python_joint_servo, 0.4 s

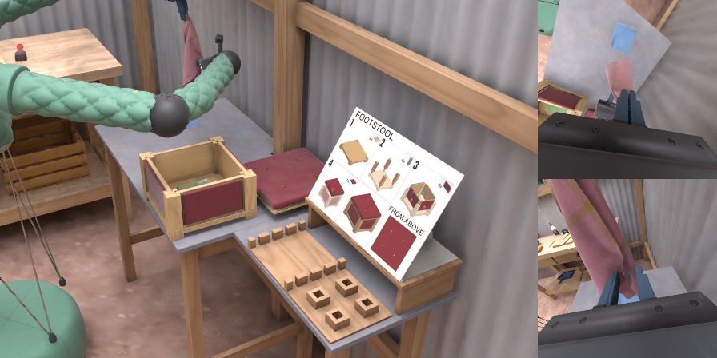R joints 81 39 -88 88 -30 43 104, 868 -3 293, -3 95 -31, 100 3 0, 27. L joints 96 30 -77 94 -91 102 -9, 830 55 457, 14 0 -99, 94 30 13, 2. Torso joints 724. Base. Camera 43 -1941 1103, 42 74 -53, 87 -49 1
right.servo_j([1.411, 0.681, -1.532, 1.541, -0.517, 0.759, 1.812])
right.gripper.move(0.027)
left.servo_j([1.683, 0.517, -1.352, 1.638, -1.590, 1.776, -0.150])
left.gripper.move(0.002)
torso.move(0.724)
base.move(0.000, 0.000, 0.000)

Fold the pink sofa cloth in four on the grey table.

right.servo_j([1.412, 0.682, -1.532, 1.543, -0.518, 0.755, 1.814])
right.gripper.move(0.000)
left.servo_j([1.683, 0.517, -1.352, 1.638, -1.590, 1.776, -0.152])
left.gripper.move(0.000)
